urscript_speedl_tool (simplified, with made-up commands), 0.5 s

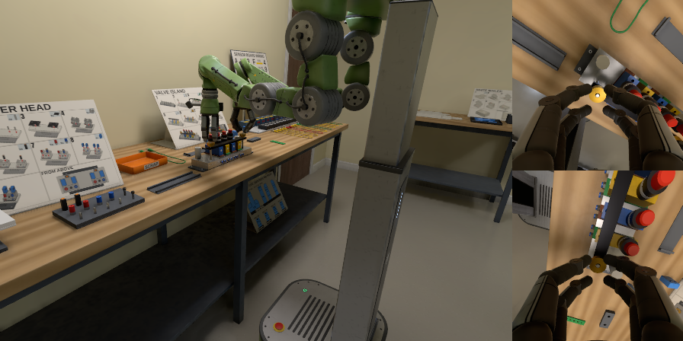R -48 274 1307, 1 100 0, -96 1 27, 16, tips 18 -16 147, 18 16 147, -18 16 147, -18 -16 147. L -166 273 1126, 0 100 0, -1 0 100, 16, tips 19 16 147, 18 -16 146, -18 -16 147, -18 16 146. Base. Camera 397, 1 34 94, 100 -4 0

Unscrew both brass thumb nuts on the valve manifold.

right: speedl(in_tool([0.000, -0.001, 0.026, 0.00, -0.01, 1.66]), a=5)
right: rq_move(247)
right: set_thumb([0.000, 0.014, 0.000])
right: set_index([0.000, -0.010, 0.000])
right: set_middle([0.000, -0.013, 0.000])
right: set_ring([0.000, 0.010, 0.000])
left: speedl(in_tool([0.000, 0.001, 0.026, 0.00, 0.01, 1.67]), a=5)
left: rq_move(243)
left: set_thumb([0.000, -0.011, 0.000])
left: set_index([0.000, 0.011, 0.000])
left: set_middle([0.000, 0.010, 0.000])
left: set_ring([0.000, -0.008, 0.000])
set_base([0.000, 0.000, 0.000])
